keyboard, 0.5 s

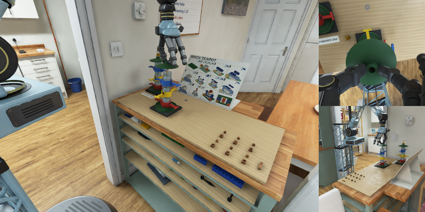R 42 163 805, 3 100 -2, 56 -4 -83, 19, tips 0 -22 174, 30 97 176, 0 20 177, -30 95 176. Camera 471, 0 48 88, 100 -1 0

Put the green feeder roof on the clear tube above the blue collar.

> f19 x14
